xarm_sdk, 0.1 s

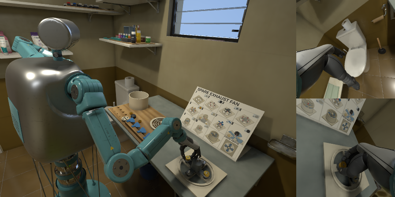R 379 -562 47, 0 0 -100, 59 -81 0, 24, tips 15 27 124, 24 66 125, 5 67 124. L 366 447 156, 0 0 -100, -91 -42 0, 96, tips 15 12 123, 21 -106 124, 4 -106 125. Base. Camera -194 -767 627, 69 59 -42, 66 -75 4
right.set_servo_cartesian([378.7, -562.0, 46.9, 179.8, 0.1, 36.1])
right.set_gripper_position(214)
right.move_thumb(14.8, 27.4, 123.9)
right.move_index(24.0, 66.4, 125.2)
right.move_middle(5.3, 66.7, 124.0)
left.set_servo_cartesian([365.7, 446.5, 156.4, -180.0, -0.2, -64.9])
left.set_gripper_position(850)
left.move_thumb(15.2, 11.9, 123.1)
left.move_index(21.2, -105.6, 124.3)
left.move_middle(4.1, -106.2, 125.3)
base.move(0.0, 0.0, 0.0)

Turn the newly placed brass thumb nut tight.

right.set_servo_cartesian([378.6, -562.7, 46.2, 179.9, 0.1, 58.9])
right.set_gripper_position(210)
right.move_thumb(15.2, 28.6, 124.4)
right.move_index(24.0, 66.9, 125.1)
right.move_middle(5.0, 67.4, 124.2)
left.set_servo_cartesian([365.5, 446.2, 156.7, -180.0, -0.2, -64.9])
